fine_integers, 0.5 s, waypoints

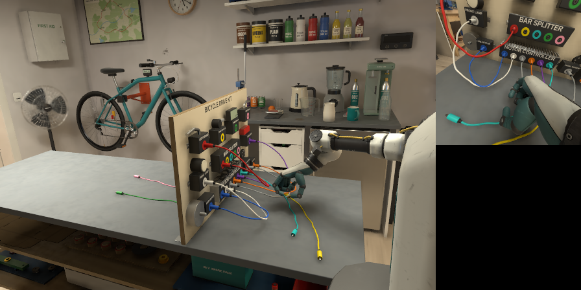R 421 -542 61, 1 44 -90, 100 7 4, 12, tips 18 28 107, 18 66 108, 6 43 74, -10 40 66, -21 39 60. Base. Camera 68 391 560, 54 -79 -29, -84 -55 -5
42112,-54213,6132,-18910,-20584,-4868,1165,1760,2823,10665,1789,6632,10769,640,4344,7398,-1024,4011,6607,-2134,3850,6032,0,0,0

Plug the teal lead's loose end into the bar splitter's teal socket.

42072,-54262,11481,-18914,-20590,-4859,1183,1766,2801,10667,1790,6639,10765,639,4363,7441,-1030,4018,6605,-2108,3849,6013,0,0,0
